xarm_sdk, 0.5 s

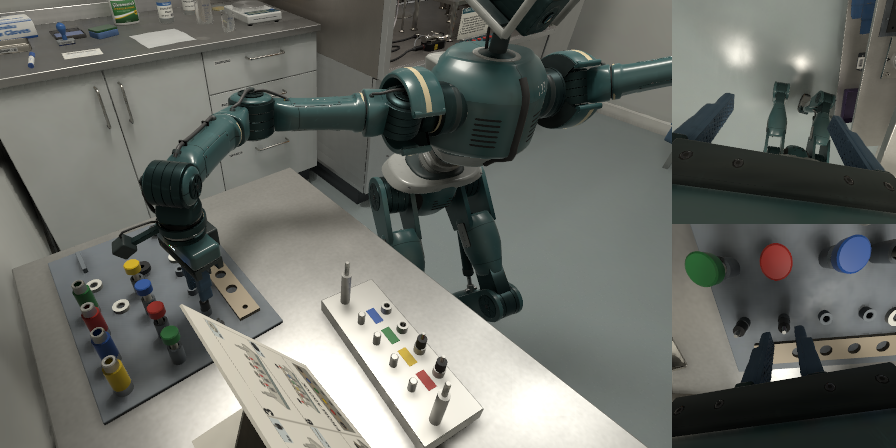R 258 -694 77, 0 -1 -100, -90 -44 1, 26. L 377 177 289, 0 0 -100, 0 -100 0, 110. Base. Camera 775 -654 606, -72 28 -63, 35 94 3
right.set_servo_cartesian([258.2, -693.5, 76.9, 179.6, -0.2, -64.1])
right.set_gripper_position(198)
left.set_servo_cartesian([376.9, 177.3, 289.3, 180.0, -0.1, 0.0])
left.set_gripper_position(850)
base.move(0.0, 0.0, 0.0)

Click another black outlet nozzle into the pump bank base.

right.set_servo_cartesian([257.9, -692.4, 57.4, 179.6, -0.2, -64.1])
